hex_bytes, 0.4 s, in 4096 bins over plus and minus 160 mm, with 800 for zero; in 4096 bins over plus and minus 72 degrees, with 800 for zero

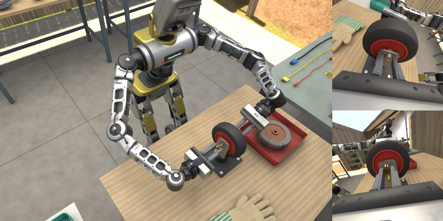R 220 769 446, 78 0 62, 62 0 -78, 18. L 309 770 515, -69 56 -45, -61 -13 78, 23. Base. Camera 918, 2 77 63, 100 -3 0

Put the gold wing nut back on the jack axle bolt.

80E807867800800800FFF800800800800800800FFF800800800
